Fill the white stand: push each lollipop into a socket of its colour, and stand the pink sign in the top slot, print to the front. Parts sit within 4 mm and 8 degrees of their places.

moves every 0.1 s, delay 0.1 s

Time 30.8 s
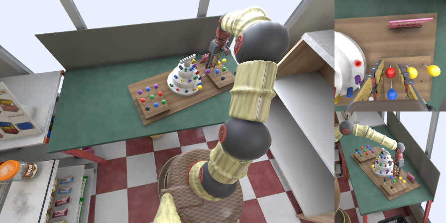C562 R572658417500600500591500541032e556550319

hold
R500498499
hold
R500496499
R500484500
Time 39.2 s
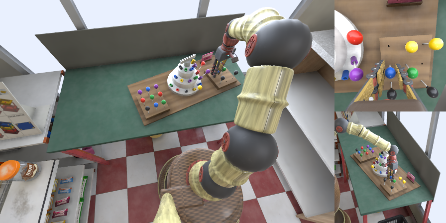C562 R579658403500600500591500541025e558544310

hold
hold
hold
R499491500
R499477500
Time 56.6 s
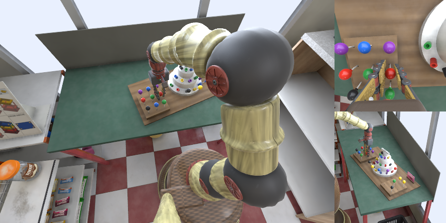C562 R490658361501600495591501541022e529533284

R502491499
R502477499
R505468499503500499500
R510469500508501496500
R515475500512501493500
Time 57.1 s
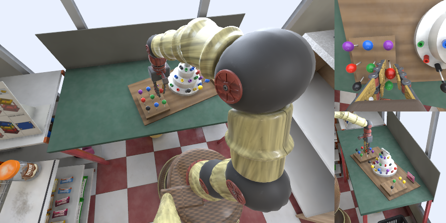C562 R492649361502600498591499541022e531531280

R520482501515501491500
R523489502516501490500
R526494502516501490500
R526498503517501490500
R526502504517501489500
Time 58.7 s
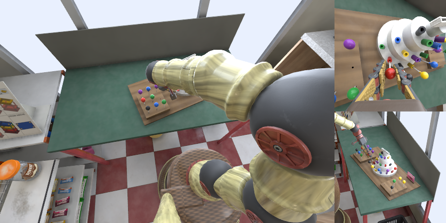C562 R511647365530585543585456527021e538530262

R504509505
R504508504
R504507503
R503506503
R503505503
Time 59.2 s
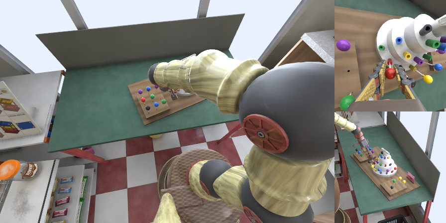C562 R513652368530585543585456527021e536531266

R503505502
R503504501
R503503501
hold
hold
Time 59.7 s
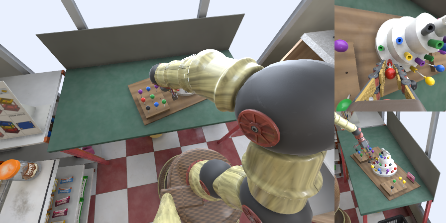C562 R513653369530585543586456527021e536531268

hold
hold
R501500500
R501498498
R501497498
hold
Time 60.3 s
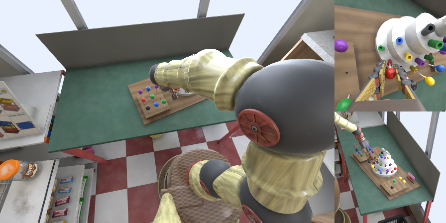C562 R513653369530585543585456528021e536531267

hold
R501497498500500500512
hold
hold
hold
hold
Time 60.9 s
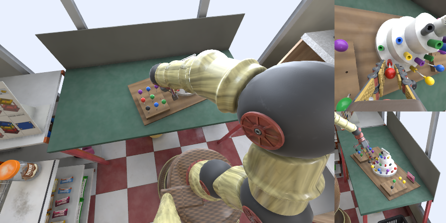C562 R513653368530585543586456528027e536531266

hold
R498491495
R494477487
R488466482498500501500
R482465482494500504500
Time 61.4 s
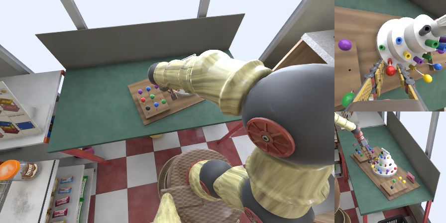C562 R512648366530585543585456528035e538530262

R473470485489499507500
R466476488486499509500
R461483491486499509500
R458491491486499509500
R459503492486499510500
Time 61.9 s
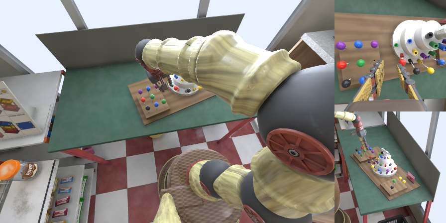C562 R496634359518595527589472535035e538526261

R465516494486499510500
R475528496487499509500
R486535498489499508500
R494536498492499506500
R499533499
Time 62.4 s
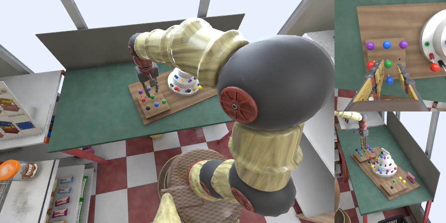C562 R479645356503600503591496541035e530529275

R500527499499500502500
R501519499500500501500
R501510499
R501504499
hold
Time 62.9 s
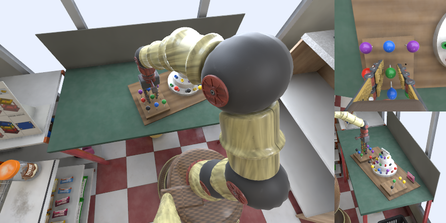C562 R479658356500600500591500541035e527533281

hold
hold
R501498499500500500479
hold
hold
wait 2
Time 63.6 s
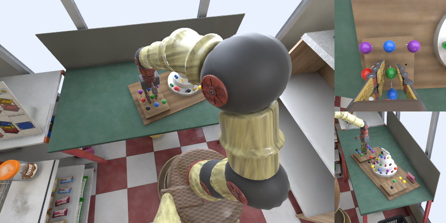C562 R479658356500600500591500541025e526533281

hold
hold
hold
R502491500
R502477500
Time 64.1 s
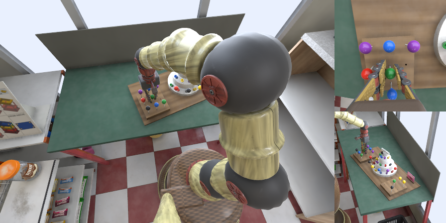C562 R479658356500600500591500541022e526533281

R504468503502500498500
R507467507505500494500
R510473513507500490500
R513480517508500487500
R516486521509500486500
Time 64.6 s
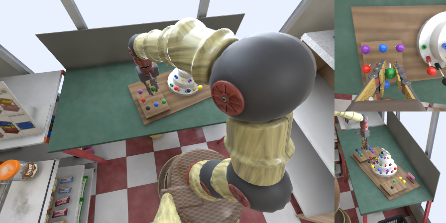C562 R482644360510599507590487541021e528530276

R518490522510500486500
R519495522510500486500
R520500522510499486500
R519504521510499486500
R518508518509500487500
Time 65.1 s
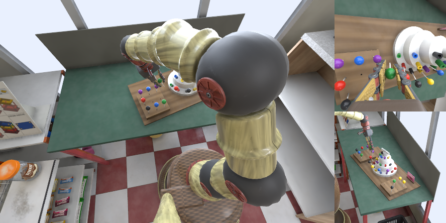C562 R492641373535590524583458537021e524532280

R515510513507500490500
R511510508504500494500
R507506503
R504502500501500499500
hold
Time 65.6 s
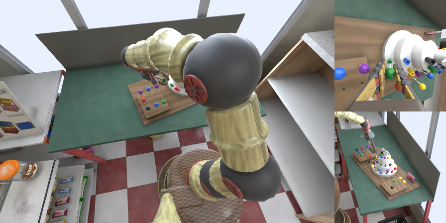C562 R497646378546583531577445533021e520535284

hold
hold
R503503500499500501500
R505506501
R506509502
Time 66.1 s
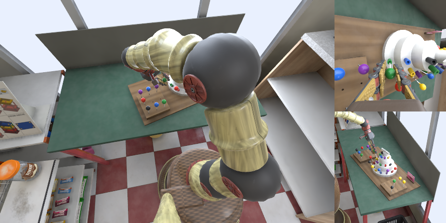C562 R498647378546583531577445533021e520535284

R506509503
R506508502
R506507502
R507508502
R506508502
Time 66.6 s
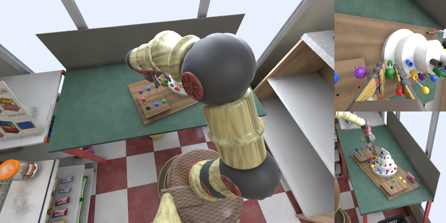C562 R500651380546583531577445533021e520536287

R506507502
R506506501
R505504501
hold
hold
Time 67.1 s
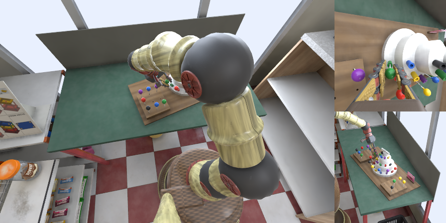C562 R501653381546583531577445533021e520537288

R502500499
R500498499
R500497499
hold
hold
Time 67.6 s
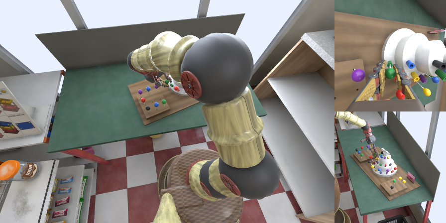C562 R501653380546583530577445533021e520537287

hold
R501497499500500500512
hold
hold
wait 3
R500497498
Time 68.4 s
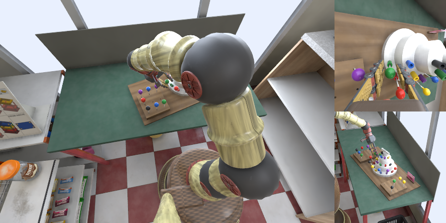C562 R501653380546583530577445533035e520537287

R493484494
R486471490500500501500
R480471488498500505500
R479481489494500508500
R478489492492500511500
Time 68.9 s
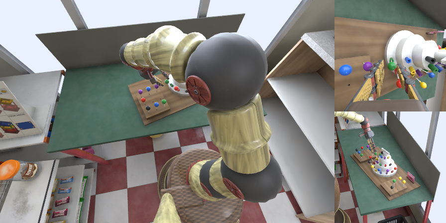C562 R494643376542586529579450534035e521534283

R477494492491501513500
R476496491490501515500
R476499491490500515500
R476503492490500515500
R477508493490500515500
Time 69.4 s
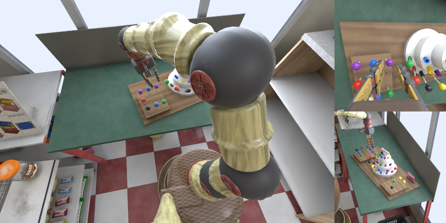C562 R480641372520597513589477540035e523532283

R481516494491500514500
R487522496492500512500
R494527497495500508500
R499528499
R501523499
